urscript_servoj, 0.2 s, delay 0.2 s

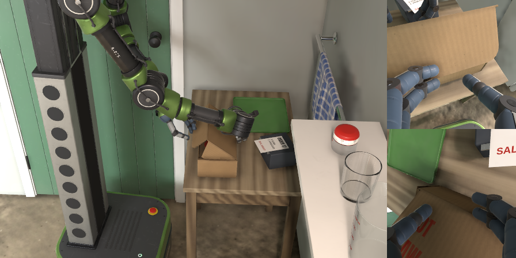R joints -11 22 49 69 -87 54, 534 43 112, 4 53 -85, 44 -77 -46, 55, tips 0 -36 145, 12 36 147, -12 37 146. L joints -47 -26 102 34 -23 76, 355 -26 130, 74 -17 -65, -28 -96 -6, 31, tips 0 24 145, 12 -25 144, -12 -23 149. Torso joints 771. Base. Camera 608 -1560 1357, -12 78 -61, 99 15 0
servoj([-0.1895, 0.3773, 0.8539, 1.2021, -1.5250, 0.9352]) # right
rq_move(144) # right
set_thumb([0.000, -0.036, 0.145]) # right
set_index([0.012, 0.036, 0.147]) # right
set_middle([-0.012, 0.037, 0.146]) # right
servoj([-0.8259, -0.4580, 1.7840, 0.5992, -0.4099, 1.3195]) # left
rq_move(192) # left
set_thumb([0.000, 0.024, 0.145]) # left
set_index([0.012, -0.025, 0.144]) # left
set_middle([-0.012, -0.023, 0.149]) # left
set_torso([0.771])
set_base([0.000, 0.000, 0.0000])

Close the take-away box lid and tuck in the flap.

servoj([-0.1586, 0.3587, 0.8306, 1.2060, -1.6363, 0.6469]) # right
rq_move(145) # right
set_index([0.012, 0.036, 0.146]) # right
set_middle([-0.012, 0.034, 0.147]) # right
servoj([-0.6327, -0.3754, 1.7834, 0.7526, -0.7125, 1.2550]) # left
rq_move(181) # left
set_index([0.012, -0.027, 0.150]) # left
set_middle([-0.012, -0.031, 0.147]) # left
